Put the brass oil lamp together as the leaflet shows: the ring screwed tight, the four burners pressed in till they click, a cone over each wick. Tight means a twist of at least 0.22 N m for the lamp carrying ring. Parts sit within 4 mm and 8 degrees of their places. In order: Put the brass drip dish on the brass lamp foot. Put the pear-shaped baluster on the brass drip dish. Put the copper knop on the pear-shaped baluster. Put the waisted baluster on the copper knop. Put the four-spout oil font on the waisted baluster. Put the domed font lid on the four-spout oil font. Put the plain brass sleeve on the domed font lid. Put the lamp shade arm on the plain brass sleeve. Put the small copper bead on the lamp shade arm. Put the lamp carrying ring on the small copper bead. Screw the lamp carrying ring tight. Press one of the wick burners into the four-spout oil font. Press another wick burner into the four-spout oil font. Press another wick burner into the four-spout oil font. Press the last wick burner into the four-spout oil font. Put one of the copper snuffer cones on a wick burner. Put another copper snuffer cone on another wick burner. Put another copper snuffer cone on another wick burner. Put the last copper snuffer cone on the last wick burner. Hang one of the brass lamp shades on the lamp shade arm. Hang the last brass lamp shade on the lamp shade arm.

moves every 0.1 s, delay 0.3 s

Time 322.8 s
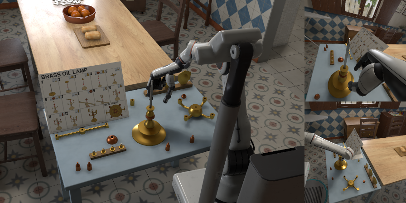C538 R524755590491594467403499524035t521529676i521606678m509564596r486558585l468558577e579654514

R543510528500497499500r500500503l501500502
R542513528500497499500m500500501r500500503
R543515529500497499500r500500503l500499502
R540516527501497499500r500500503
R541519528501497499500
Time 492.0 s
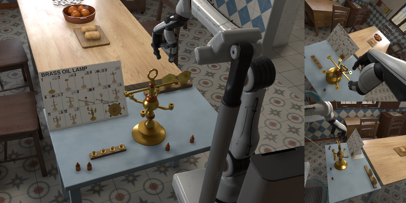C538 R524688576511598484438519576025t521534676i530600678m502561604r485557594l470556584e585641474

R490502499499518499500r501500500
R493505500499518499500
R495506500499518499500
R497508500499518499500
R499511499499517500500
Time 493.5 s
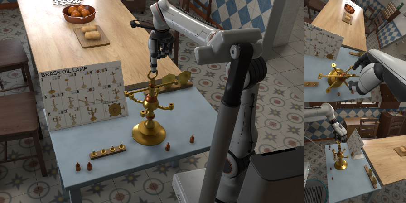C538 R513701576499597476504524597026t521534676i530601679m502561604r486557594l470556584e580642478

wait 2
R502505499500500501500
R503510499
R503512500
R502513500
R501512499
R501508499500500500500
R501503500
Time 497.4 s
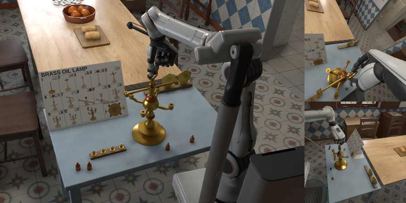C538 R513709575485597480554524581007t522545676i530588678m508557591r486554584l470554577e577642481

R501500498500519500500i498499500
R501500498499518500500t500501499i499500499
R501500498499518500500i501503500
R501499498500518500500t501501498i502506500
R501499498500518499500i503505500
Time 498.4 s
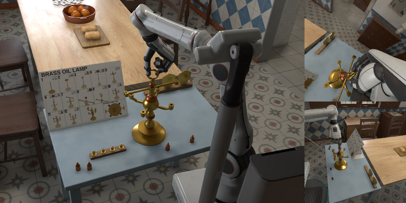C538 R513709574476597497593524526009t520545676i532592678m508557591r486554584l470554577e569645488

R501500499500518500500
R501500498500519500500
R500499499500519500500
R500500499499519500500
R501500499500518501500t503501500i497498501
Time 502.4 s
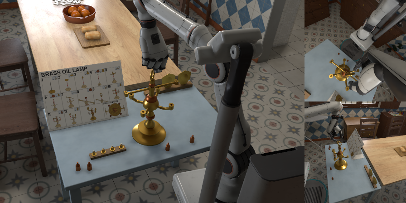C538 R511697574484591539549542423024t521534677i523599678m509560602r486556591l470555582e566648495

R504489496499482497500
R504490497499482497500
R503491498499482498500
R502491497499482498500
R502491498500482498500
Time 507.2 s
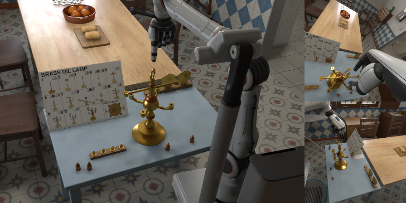C538 R512686574497598482505518598026t521534677i522599678m509562605r486557594l470555585e582641476

R501506501502482501500
R501505502503482501500
R501505502502483501500
R501507502502483501500
R501516501502487501500
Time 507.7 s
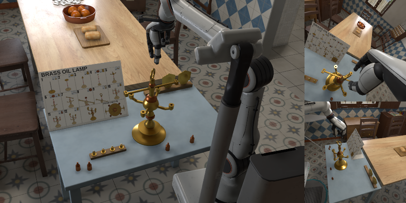C538 R512690576504599485470516594026t521534677i522599678m509562605r486557594l470555585e584641474

R502523500501492501500
R501522499
R501515500
R501507500501500500500
hold
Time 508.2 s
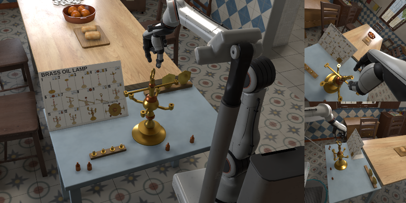C538 R513697577507599489446513583026t521534677i522599678m509562605r486557594l470555585e585641473

hold
hold
hold
R502505498500500501500
R503510498
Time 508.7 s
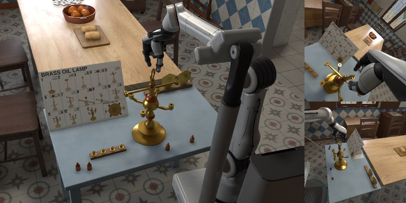C538 R512701577507599490445512583026t521534677i522599678m509562605r486557594l470555585e586641472

R503512499
R502513500
R501512499
R501508499
R501503499
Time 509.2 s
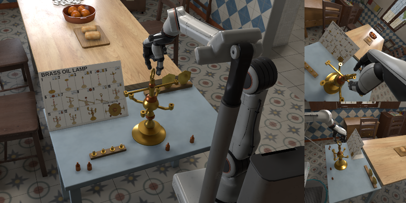C538 R513706577506599490445512583026t521534677i522599678m509562605r486557594l470555585e586641471

hold
hold
Rt502511500i504493500m499499492r500499494l500500495
hold
Ri504493500m499499493r500499494l500499495
Ri503494500m500498495r500498495l501499497
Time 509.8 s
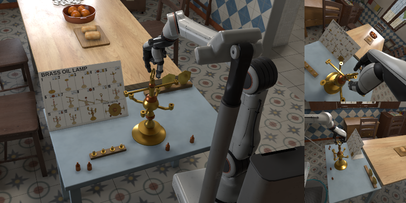C538 R513709576507599490445512583026t521534677i522599678m509562605r486557594l470555585e586641471

Ri503496500m500497495r500498495l501499498
Ri503497500m500497495
hold
hold
hold
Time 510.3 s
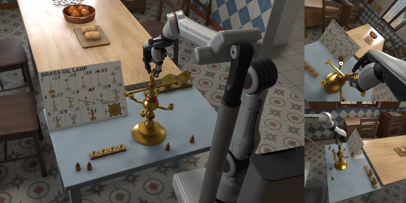C538 R513709576506599490445512583008t523545677i528589678m508559594r486554585l470554577e586641471

R501500500499504500500
R502500500499511500500
R502500500500515500500
R501499499500517500500
R501499499500517500500
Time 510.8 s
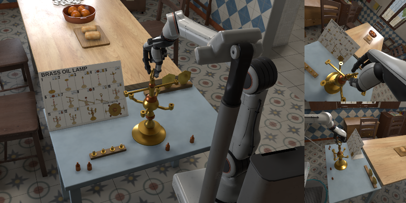C538 R513709577506599489449513585006t523545677i530588678m508557591r486554584l470554577e586641471

R502500499500517499500
R502500498500517499500
R502499498500517500500
R502499499500517500500
R501500499500517499500i499500500
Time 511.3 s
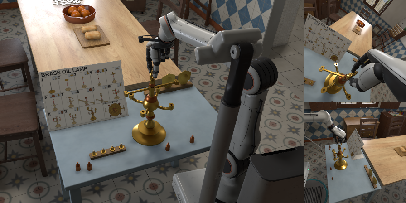C538 R513709576502599487480513597006t523545677i530588678m508557591r486554584l470554577e586641471

R501500499500517499500
R502499499500517500500t503501501i498500500
R503500499500517500500t505503501i497500500
R503500499500517499500t508504500i497499500
R502500499499519499500t509504499
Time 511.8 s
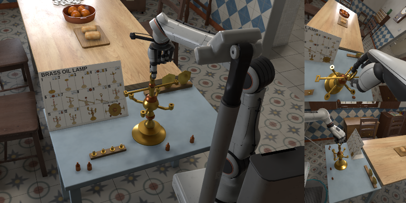C538 R513709576497599488512512599007t517544676i530588678m508557591r486554584l470554577e585641472

R502500499499520500500
R502500499500516499500
R502500499500509499500t507500500i501499499
Rt509500500i503498499
Rt510501500i503498499
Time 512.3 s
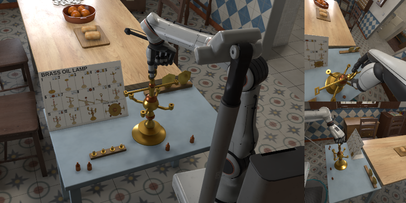C538 R513709575492599490543513589007t518545677i529589679m508557591r486554584l470554577e581642476

R501499500t511502499i501498499
R500500500499503500500t511503499i498499499
R499501501500507500500t511504499i497499500
R499501501500510499500
R499500500499511498500
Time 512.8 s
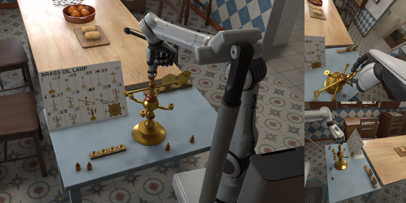C538 R513709575492599490548513587007t520544676i532587677m508557591r486554584l470554577e580642477

R500500500498510498500
R501500500499509499500
R501500499500508499500
R501500499500508499500t509501501i499501500
R501500500499507500500t510502502i498501501
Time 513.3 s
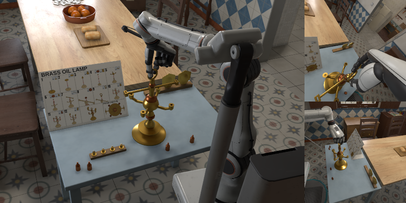C538 R513709575492599490561513578007t520544676i531587678m508557591r486554584l470554577e576642480

R501500500499505500500t511502502i497501501
R501501500500504500500t513503501
R502501499500504500500t514504499i497500499
R502501499500504500500t516504497
R502500500500504499500
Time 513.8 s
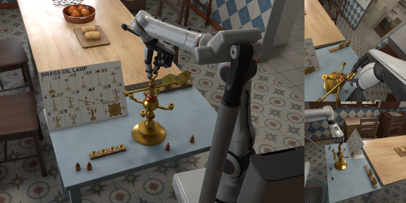C538 R513709575491599491568513572007t519545678i530589679m508557591r486554584l470554577e574643482

R502500500500504499500
R502499500499504500500
R502499500499504500500
R501499500500504500500
R501499499500504500500
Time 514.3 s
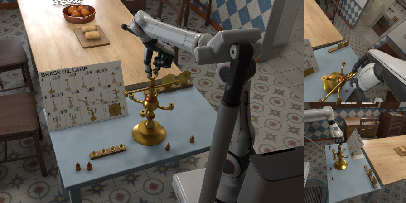C538 R513709575491599492571512570007t521545676i529589678m508557591r486554584l470554577e574643482

R502499499500504500500
R502499500500504500500
R502499500500504500500
R502499500499504500500
R502499500499504500500
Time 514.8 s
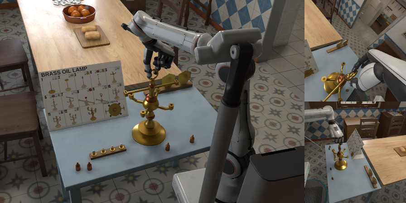C538 R513709575490599493573512567007t521545676i529589678m508557591r486554584l470554577e573643483

R502499500500504500500
R502499499500504500500
R502499499500506500500
R502499499500507500500
R502499499499508500500
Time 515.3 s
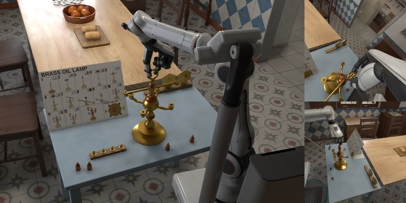C538 R513709575490599494576512564007t521544676i529588678m508557591r486554584l470554577e572643483

R502499500499508500500
R502499500500509500500
R502499499500509500500
R502499499500508500500
R502499499499508500500
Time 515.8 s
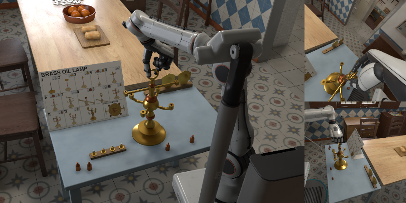C538 R512709575489599495582512556007t521544676i529588678m508557591r486554584l470554577e571644485

R502499499499508500500
R502499499500509500500
R502499499500508500500t510500501i502499500
R502499499499506500500t511500502
R502499500499505500500t513501502i502498500
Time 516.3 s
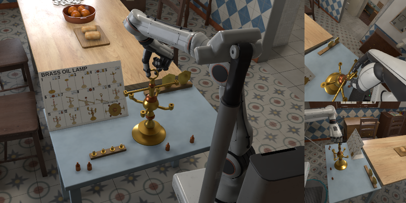C538 R512709575488599497588512546007t521544676i529589678m508557591r486554584l470554577e569645486

R502499500500504500500t514502501i500498500
R502500500500504500500t514503500i497498500
R501500501500504500500t515504498
R501500501500505500500
R502500499500507499500
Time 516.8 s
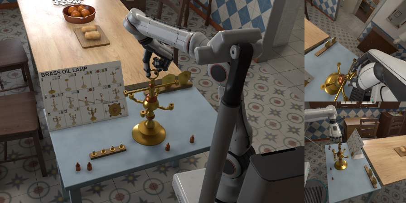C538 R513709574488599498591512540007t521544678i532588679m508557591r486554584l470554577e568645487

R502499499500507499500
R501499500500498501500t514501500i498500499
Rt517503499i497502499
Rt518503499i497502499
Rt519505498i497501499
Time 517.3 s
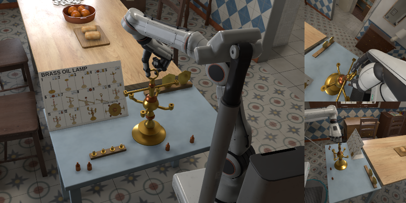C538 R512709575488599499593512536007t518544677i531588679m508557591r486554584l470554577e566646489

Rt520505498i497499499
R502499499500504500500t522505498i497498500
R502500499500507500500
R502499500500500500500
Rt517499501i500499500
Rt518500501i500498500
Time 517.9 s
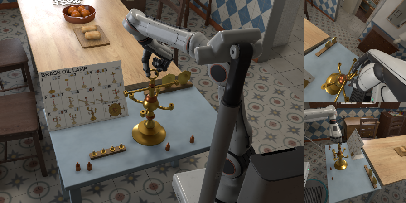C538 R512709575487599499591512540007t519545676i530589678m508557591r486554584l470554577e568645487

R501499500t519501501i501497500
Rt520502501i499497500
Rt521503500
R501501500499504500500t522504498i497496499
R501502499499507499500
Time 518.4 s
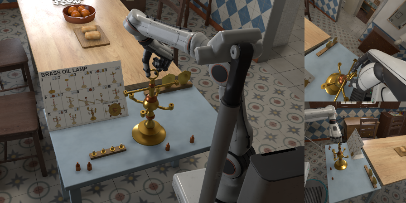C538 R512709575487599499590512542008t521544677i531588678m508557591r486554584l470554577e568645487

R501502499498509499500
R501499500500499500500t517500499i497499499
Rt520501498i497500498
Rt521502498i497501499
Rt521503498i497500499
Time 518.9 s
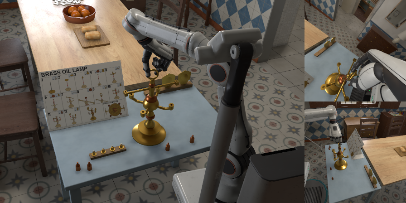C538 R512709574488599498592512537008t520544677i531588679m508557591r486554584l470554577e567646488

Rt523504499i497499500
Rt511504500i499498500
R502498500500500501500t506501500i499499500
R502498500500495501500t500499500i500501500
R502498500500490500500t500498500i500502500
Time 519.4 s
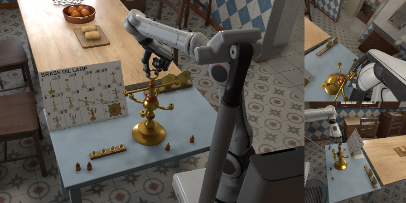C538 R512709575488599498590512543008t521544676i530589678m508557591r486554584l470554577e568645487

R502496500500487500500t501497500i501503500
R502491500500484500500
R502484500500482500500t500497500i499502500m500500502r500500501l500500501
R500477496500483500500t500496500i496503500m501502507r500501505l500500502
R498473490501485501500t500496500i493502500m501503510
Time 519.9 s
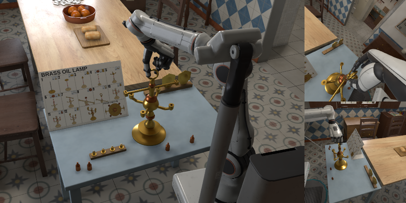C538 R512708575488599496580512559011t521542676i531591678m508557591r486554584l470554577e571644484

R493477475502486501500i494502500m501503510r499503507l501500502
R488485460503486500500i495502500m500502507l501500503
R483497453504486499500i498501500m500501503r500502504
R480508453503485499500m500501502r500501502l501501502
R478521458502484499500i499500500l500501502
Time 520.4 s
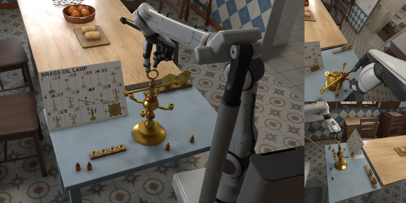C538 R510697567490599494558511581019t521537676i524595678m509560602r486556591l470554580e578642477

R478531467501484499500m500501501
R478540474501485499500l500501502
R479544480501487499500
R480546484500488499500
R481548487501487500500
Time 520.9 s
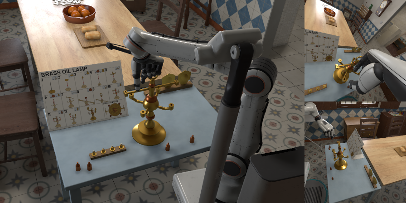C538 R497707546495600498532503595020t521537676i522596678m509561605r486557594l470555583e587641469

R480549490501487500500
R481548492501488500500
R480549494501488501500
R481548496502489501500
R481549499502489501500
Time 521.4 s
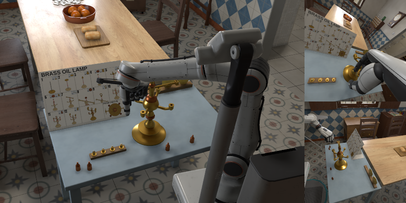C538 R485733539500600500508500600020t521537676i522596678m509561605r486557594l470555585e583641471

R481550501502489502500
R482548503501489502500
R483547503501490502500
R487544503501493502500
R492539503501496502500
